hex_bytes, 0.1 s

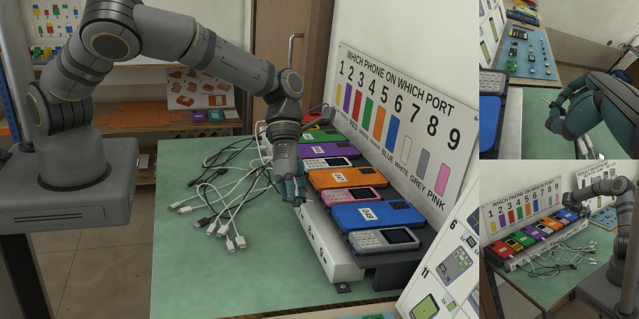R 112 390 577, 34 93 -16, -43 0 -90, 0, tips 16 29 91, 16 45 92, 6 38 52. Base. Camera 502, 1 46 89, 100 -1 0

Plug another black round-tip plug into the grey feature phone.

81C86582B80A8017E6FFF800800800800800800800800800800800800
